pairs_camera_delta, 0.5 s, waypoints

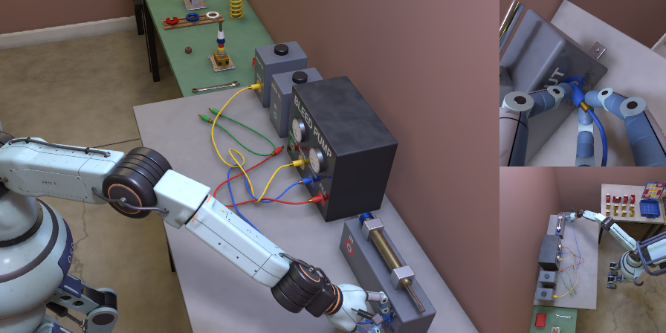R 268 323 1137, 72 41 56, -62 74 25, 14, tips 0 -22 147, 7 7 145, -9 10 147. Base. Camera 1931, 1 -72 -70

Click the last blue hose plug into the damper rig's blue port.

position x=-4 y=-2 z=+0 rotation rx=-0.1 ry=+0.4 rz=-0.5 grip=-2 thumb thumb_x=+0 thumb_y=+0 thumb_z=+0 index index_x=+1 index_y=+1 index_z=+0 middle middle_x=-1 middle_y=+1 middle_z=+0 | base forward=+0 left=+0 turn_left=+0.1
